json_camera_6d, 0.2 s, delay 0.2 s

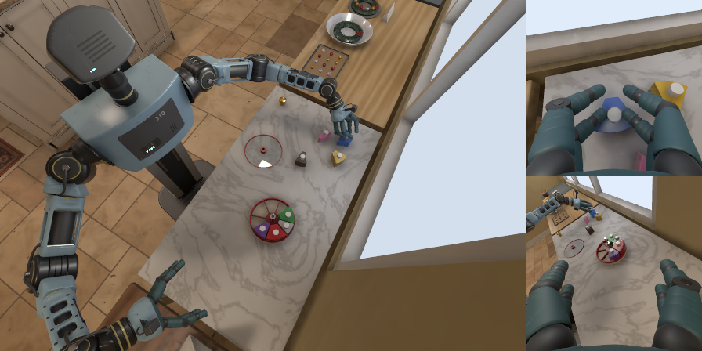R -187 283 581, 66 -28 70, 43 90 -5, 112, tips 19 -66 131, 19 66 131, -19 66 131, -19 -66 131. L 379 -184 1025, 54 76 37, -71 64 -28, 21, tips 19 18 131, 19 -19 131, -19 -18 131, -19 19 131. Base. Camera 946, 1 -39 -92
{"right": {"position": [-0.187, 0.283, 0.581], "rotation": [0.616, -0.332, -0.714, 0.429, 0.902, -0.050], "gripper": 0.112, "thumb": [0.019, -0.066, 0.131], "index": [0.019, 0.066, 0.131], "middle": [-0.019, 0.066, 0.131], "ring": [-0.019, -0.066, 0.131]}, "left": {"position": [0.379, -0.184, 1.025], "rotation": [0.451, 0.118, -0.885, -0.714, 0.642, -0.279], "gripper": 0.021, "thumb": [0.019, 0.018, 0.131], "index": [0.019, -0.019, 0.131], "middle": [-0.019, -0.018, 0.131], "ring": [-0.019, 0.019, 0.131]}, "base": [0.000, 0.000, 0.000]}

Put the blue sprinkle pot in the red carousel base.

{"right": {"position": [-0.187, 0.283, 0.581], "rotation": [0.615, -0.333, -0.715, 0.429, 0.902, -0.051], "gripper": 0.112, "thumb": [0.019, -0.066, 0.131], "index": [0.019, 0.066, 0.131], "middle": [-0.019, 0.066, 0.131], "ring": [-0.019, -0.066, 0.131]}, "left": {"position": [0.378, -0.181, 1.033], "rotation": [0.451, 0.118, -0.884, -0.714, 0.643, -0.279], "gripper": 0.008, "thumb": [0.019, 0.011, 0.129], "index": [0.019, -0.010, 0.128], "middle": [-0.019, -0.007, 0.128], "ring": [-0.019, 0.009, 0.127]}, "base": [0.000, 0.000, 0.000]}
